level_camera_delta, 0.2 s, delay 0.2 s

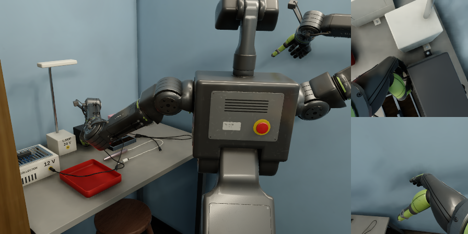R 424 127 1143, -42 67 62, 79 -7 61, 96, tips 15 -12 123, 21 106 124, 4 106 125, -13 107 122, -28 104 102. L -397 598 1311, 14 73 67, 47 -64 61, 0, tips 14 -37 106, 18 -57 110, 7 -45 62, -10 -43 56, -22 -42 51. Base. Camera 624, 1 33 94, 100 -2 0

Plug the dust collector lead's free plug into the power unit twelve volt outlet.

R498500501 L502500498500500500500t508472477i509534468m500500500r500500500l500500500 B500500500
